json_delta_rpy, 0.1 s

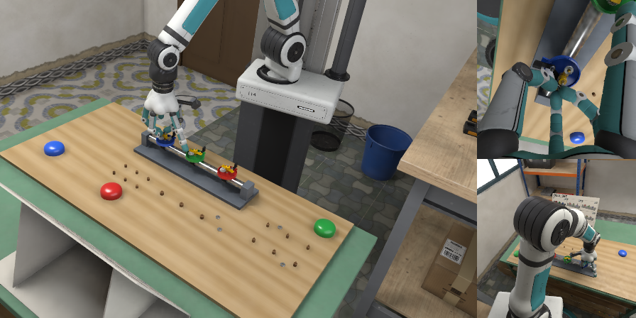R 420 -243 89, 0 0 -100, 74 -67 0, 6, tips 0 -11 133, 102 -33 139, 7 8 133, -7 9 133, -93 -30 143. Base. Camera 1396 268 812, -78 -21 -58, -34 93 12

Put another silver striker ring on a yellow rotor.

{"arm": {"position": {"x": -0.3, "y": -0.6, "z": -0.2}, "grip": 0.00}}
